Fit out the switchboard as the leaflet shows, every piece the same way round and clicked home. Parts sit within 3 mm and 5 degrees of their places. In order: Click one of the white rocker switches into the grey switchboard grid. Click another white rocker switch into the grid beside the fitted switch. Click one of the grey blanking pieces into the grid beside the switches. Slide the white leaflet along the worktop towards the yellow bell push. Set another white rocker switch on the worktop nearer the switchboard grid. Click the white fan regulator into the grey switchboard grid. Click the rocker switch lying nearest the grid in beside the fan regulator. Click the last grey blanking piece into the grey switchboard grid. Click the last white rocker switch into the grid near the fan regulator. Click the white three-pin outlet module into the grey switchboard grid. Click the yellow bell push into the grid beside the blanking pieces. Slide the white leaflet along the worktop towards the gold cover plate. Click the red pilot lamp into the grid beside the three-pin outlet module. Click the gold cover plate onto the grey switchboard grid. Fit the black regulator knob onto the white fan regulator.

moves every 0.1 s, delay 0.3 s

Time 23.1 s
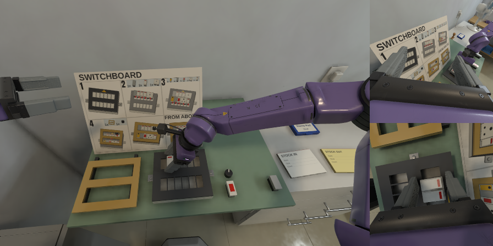C548 R487628317450587497493500600056e589545301 L428562332575529559562498421094e368588230

R563500488500499499500
R563501488500499498500
R562501488500500498504
R562501487499500498500
R562502487499500498500
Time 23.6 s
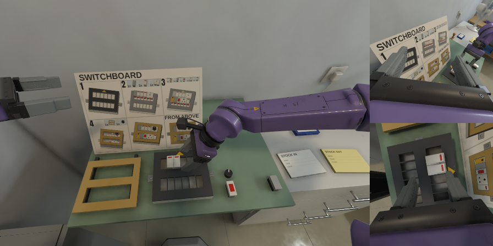C548 R501620315451587497493499600059e606544289 L428562332576529559562498421094e368588230

R563502487
R563502488
R562502487499499498500
R561502487
R561502487499499497500
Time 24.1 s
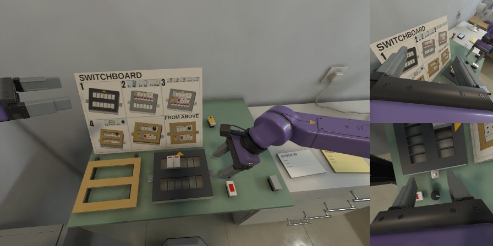C548 R531620309452588497493499600063e627557266 L428562332576529559562498421094e368589229

R562502488
R562502487499500497500
R559502488
R542502491
R523501495
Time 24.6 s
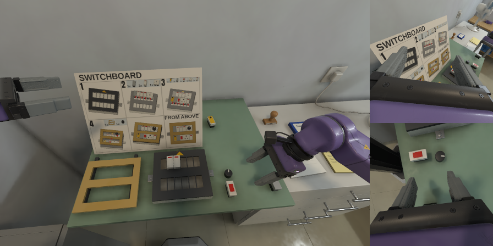C548 R557620303453588497492499600063e633589240 L428562332576529559562498421094e367589230

hold
hold
hold
R500517501500500499500
R501531501
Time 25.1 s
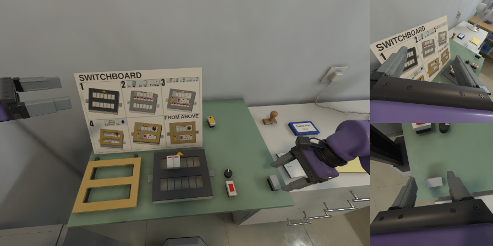C548 R573621300454589497493500600063e630597228 L428562332575529559562498421094e367589230

R501535501
R501526500
R500514500
hold
R500501500
